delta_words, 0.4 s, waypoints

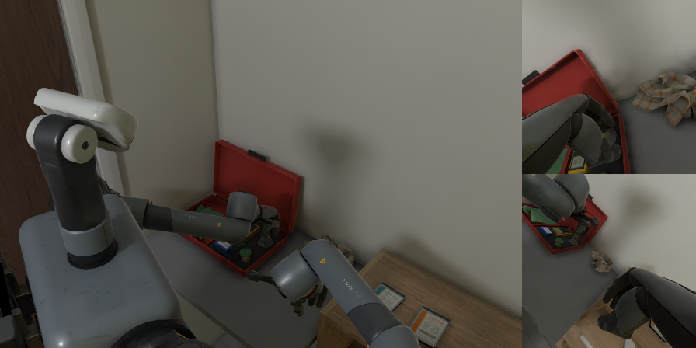R 92 860 733, 1 100 0, 45 0 89, 20, tips 17 28 124, 25 66 125, 6 65 125, -14 65 121. L 23 966 1077, 9 100 2, -39 5 -92, 30, tips 17 -24 124, 26 -70 125, 6 -71 125, -15 -71 121. Base. Camera 1855, 0 57 82, 100 0 0

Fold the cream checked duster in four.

R right 0 tipaway 0 open 1t500500500i500500500m500500500r500500500 L right 36 down 10 near 62 tipnear 3 ccw 25 tipright 9 open 1t500500500i500500500m500500500r500500500 B500500500
